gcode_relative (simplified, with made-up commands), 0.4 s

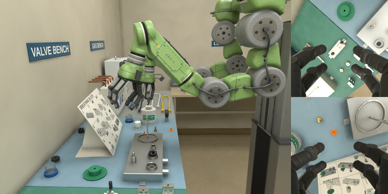R 475 -277 1079, 10 5 -99, 23 97 7, 48, tips 18 -32 146, 18 32 146, -18 32 146, -18 -32 147. L 531 206 1188, 34 5 -94, -75 -59 -30, 43, tips 18 30 146, 18 -30 147, -18 -30 147, -18 30 146. Base. Camera 393 967 1407, 7 -97 -25, -100 -6 -3

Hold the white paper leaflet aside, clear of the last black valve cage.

T1 G91 G1 X0.0 Y0.3 Z0.1
T2 G91 G1 X-18.4 Y-96.7 Z-29.9 A3.2 B0.3 C-25.5 S43.8
